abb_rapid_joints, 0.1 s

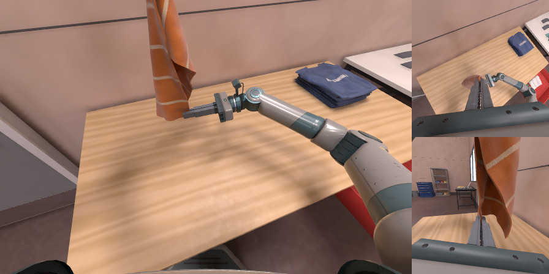R joints 59 31 -68 91 135 -45 -66, 601 73 1005, -12 98 -17, 99 10 -13, 3. L joints 144 26 -102 71 127 -90 46, 616 124 1480, 36 -27 -89, -10 -96 25, 4. Torso joints 713. Base. Head 0 50. Camera 133 0 1433, 64 0 -77, 0 -100 0
T_ROB_R: MoveAbsJ [59.0,30.9,-68.3,91.0,135.0,-45.1,-66.2], vmax, fine, tool0;
T_ROB_R: g_MoveTo 2.9;
T_ROB_L: MoveAbsJ [143.7,26.5,-102.3,71.5,127.2,-90.2,45.6], vmax, fine, tool0;
T_ROB_L: g_MoveTo 3.5;
Set_torso [712.7];
Set_base [0.0,0.0,0.0];
Set_head [-0.1,50.1];

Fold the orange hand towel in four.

T_ROB_R: MoveAbsJ [62.1,34.4,-69.9,93.7,132.7,-45.5,-62.2], vmax, fine, tool0;
T_ROB_R: g_MoveTo 0.0;
T_ROB_L: MoveAbsJ [143.0,27.5,-101.8,70.5,128.0,-90.8,44.9], vmax, fine, tool0;
T_ROB_L: g_MoveTo 6.0;
Set_base [0.0,0.1,0.0];
